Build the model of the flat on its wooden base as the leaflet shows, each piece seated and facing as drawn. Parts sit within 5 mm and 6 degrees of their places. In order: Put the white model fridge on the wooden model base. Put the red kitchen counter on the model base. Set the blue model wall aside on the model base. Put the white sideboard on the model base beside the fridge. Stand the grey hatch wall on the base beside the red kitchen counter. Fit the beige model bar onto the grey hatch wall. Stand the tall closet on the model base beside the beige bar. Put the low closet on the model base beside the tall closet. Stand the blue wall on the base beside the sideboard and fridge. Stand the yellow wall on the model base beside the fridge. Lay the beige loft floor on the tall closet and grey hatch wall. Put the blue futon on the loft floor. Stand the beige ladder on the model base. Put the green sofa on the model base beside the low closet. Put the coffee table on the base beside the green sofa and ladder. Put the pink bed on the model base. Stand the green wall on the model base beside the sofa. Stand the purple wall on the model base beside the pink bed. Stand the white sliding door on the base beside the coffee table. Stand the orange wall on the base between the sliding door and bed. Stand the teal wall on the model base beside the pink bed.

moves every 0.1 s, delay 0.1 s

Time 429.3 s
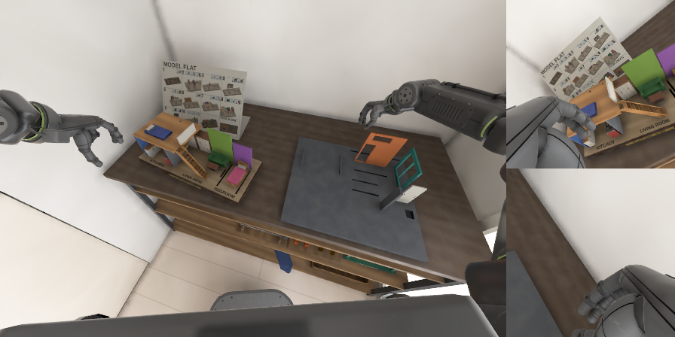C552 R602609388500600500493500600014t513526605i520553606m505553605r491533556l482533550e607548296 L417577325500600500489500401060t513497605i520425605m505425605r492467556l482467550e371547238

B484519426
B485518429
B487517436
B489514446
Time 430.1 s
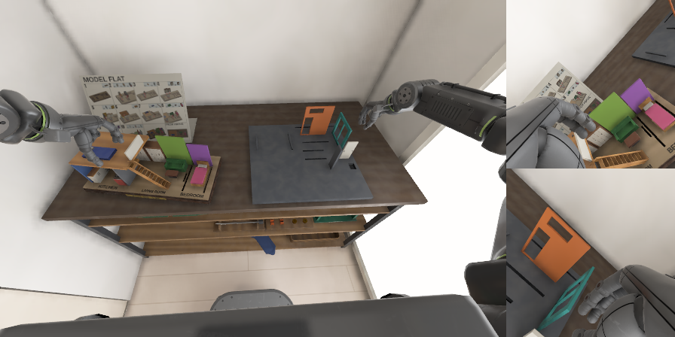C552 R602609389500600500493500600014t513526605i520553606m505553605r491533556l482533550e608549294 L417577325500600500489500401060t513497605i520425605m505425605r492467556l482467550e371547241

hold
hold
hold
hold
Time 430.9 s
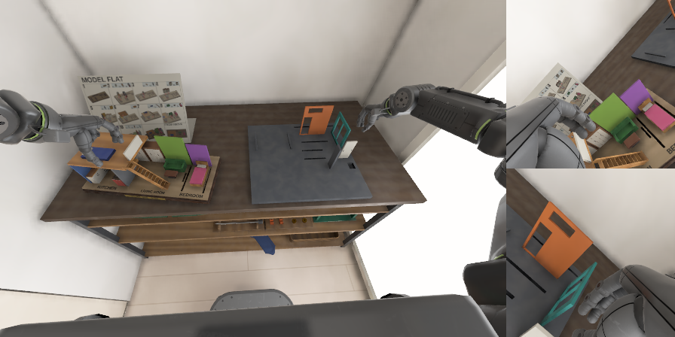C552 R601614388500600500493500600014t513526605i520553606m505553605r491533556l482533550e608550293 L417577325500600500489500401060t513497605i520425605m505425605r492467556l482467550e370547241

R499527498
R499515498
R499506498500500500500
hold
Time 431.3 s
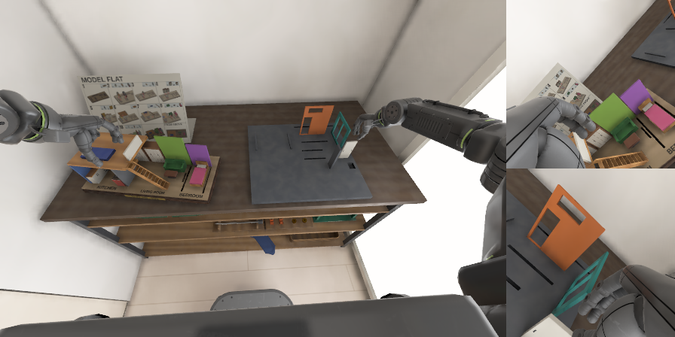C552 R601622388500600500494500600014t513526605i520553606m505553605r491533556l482533550e607554294 L417577325500600500489500401060t513497605i520425605m505425605r492467556l482467550e370547241

hold
R500499499
hold
R500500499
R500508499
R500518499
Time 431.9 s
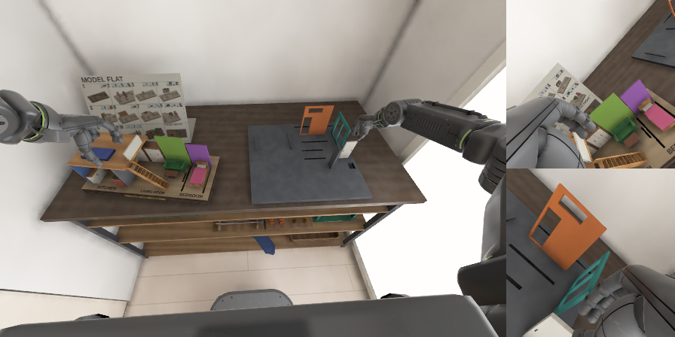C552 R601623388500600500494500600014t513526605i520553606m505553605r491533556l482533550e606555294 L417577325500600500489500401060t513497605i520425605m505425605r492467556l482467550e370547241

R500525499
R501527498
R500520498
hold
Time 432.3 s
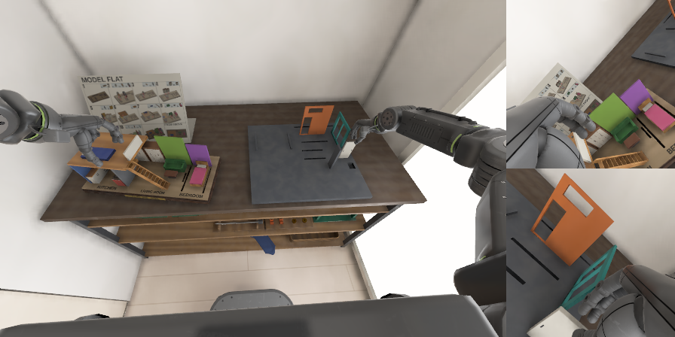C552 R601629388500600500494500600014t513526605i520553606m505553605r491533556l482533550e605558295 L417577325500600500489500401060t513497605i520425605m505425605r492467556l482467550e370547241

hold
Rt500503500i500496500m500497500
R500500499t500506500i500493500m500495500
Ri500493499m500495500
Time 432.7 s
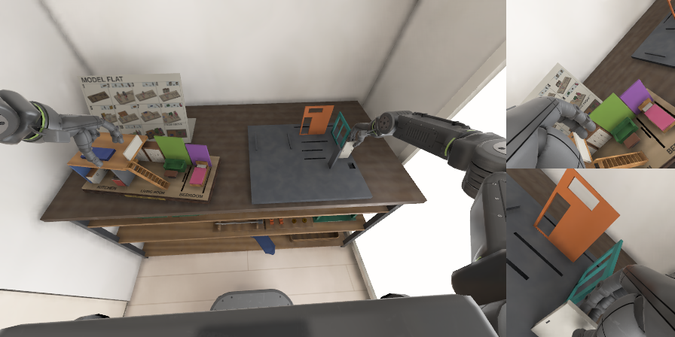C552 R601632388500600500494500600013t513527605i520552606m505552605r491533556l482533550e604560296 L417577325500600500489500401060t513497605i520425605m505425605r492467556l482467550e370547241

Rt500506500i500493499m500495500
Rt500502500i500497500m500495500
Rt500500499i500499500m500495500
Rt500507498i499497499m500499499r500500499
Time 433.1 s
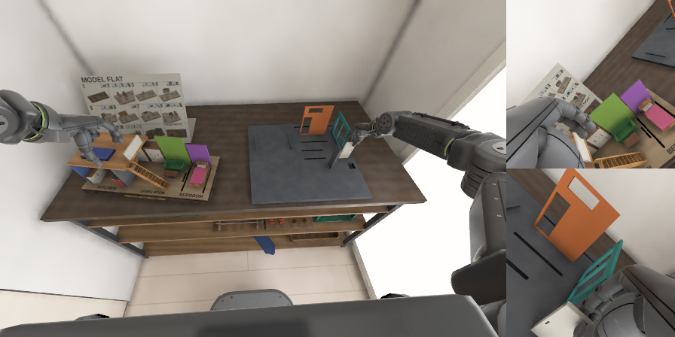C552 R601632388500600500494500600003t513530605i520546606m506546606r491533556l482533550e604560296 L417577325500600500489500401060t513497605i520425605m505425605r492467556l482467550e370547241

Rt501513496i499495498m499498498r500500498l500500498
Rt501518494i498493497m499496497r500500497l501500498
Ri498492497m499494497
Rt501515495r500500497l501500498
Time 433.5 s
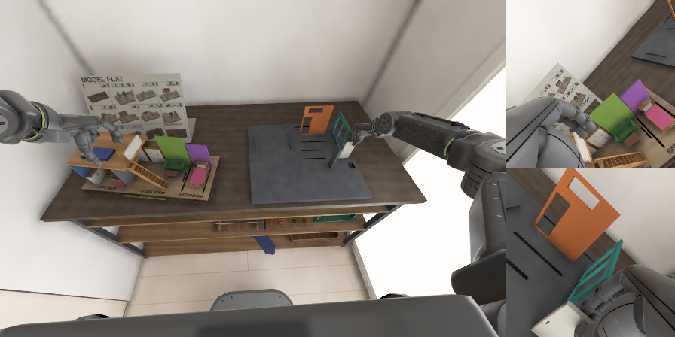C552 R601632388500600500494500600002t513532605i520546606m505546605r491533554l482533549e604560296 L417577325500600500489500401060t513497605i520425605m505425605r492467556l482467550e370547241

Rt502514495
Rr500500498l500500498
Rr500500498l500500498
hold
Rr500500498l500501498
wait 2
Rr500501499l500501499
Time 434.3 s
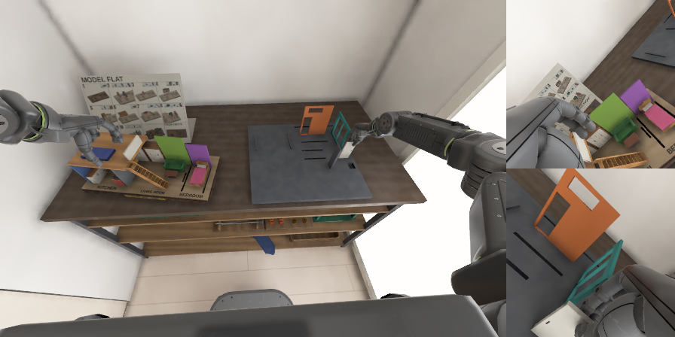C552 R601632388500600500494500600001t513532605i520546606m505546605r492533549l482534544e604560296 L417577325500600500489500401060t513497605i520425605m505425605r492467556l482467550e370547241

R499499498
hold
hold
Rr500501499l500500499
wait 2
R499490499
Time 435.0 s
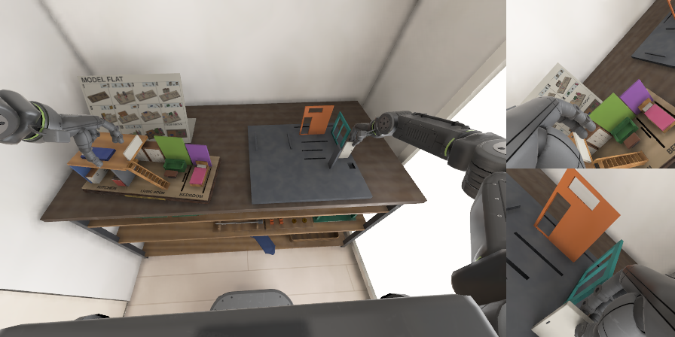C552 R601632388500600500494500600001t513532605i520546606m505546605r492535548l482535543e604560296 L417577325500600500489500401060t513497605i520425605m505425605r492467556l482467550e370547241

R499479499t501514495r500501499e503486499
R498463498
R496450497500499500500
R488439495500498500500
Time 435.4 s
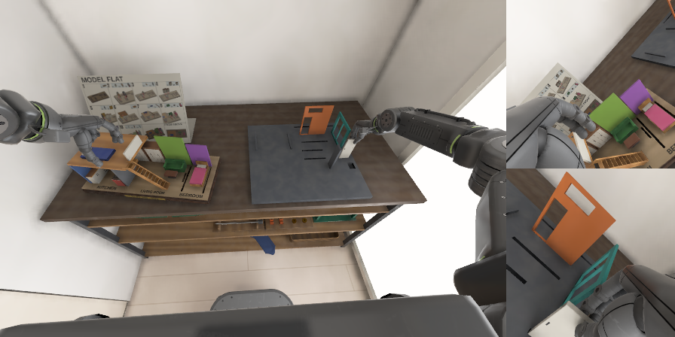C552 R601627388500600500494500600001t512532605i520546606m505546605r492536547l481535543e605557295 L417577325500600500489500401060t513497605i520425605m505425605r492467556l482467550e370547241

R482433494500496499500
R476430493500495499500e508468490
R472431492500494499500e505469492
R464440490501492500500e503473494
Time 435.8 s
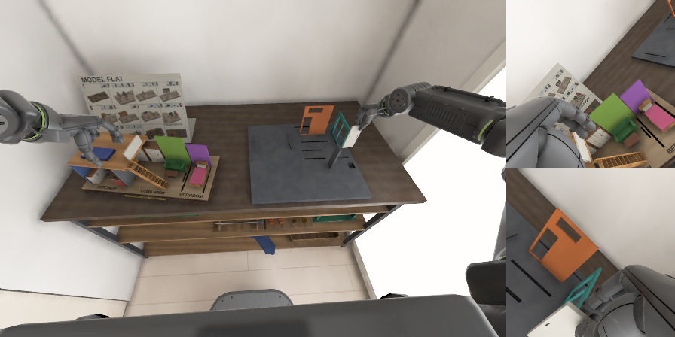C552 R597608387501600501490499600001t512532605i520546606m505546605r492536547l481535542e609547291 L416577325500600500489500401060t513497605i520425605m505425605r492467556l482467550e370547241

R455453487501489500500
R444472484500487500500
R435489482500485499500
R430501481500484499500
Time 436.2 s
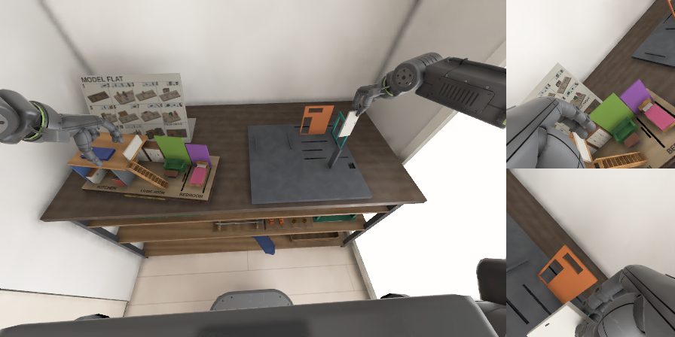C552 R584593384501600502481498598001t512532605i520546606m505547605r492536547l481535542e610540289 L417577325500600500489500401060t513497605i520425605m505425605r492467556l482467550e370547241

R427506481501483499500e489497512
R427509480501483500500e486497515
R427510480501483500500e483495517
R428511480501483499500
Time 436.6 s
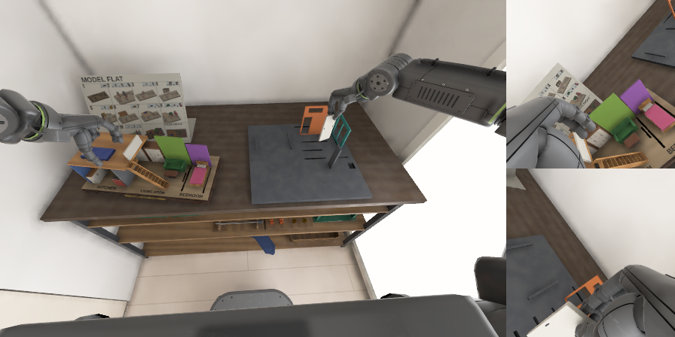C552 R562593379503600503464498593001t512532605i520546606m505547605r492536547l481535542e608539292 L417577325500600500489500401060t513497605i520425605m505425605r492467556l482467550e370547241

R427511480501483499500
R428512480501483499500
R428512480501483500500e471502524
R428513480501484500500e468501524
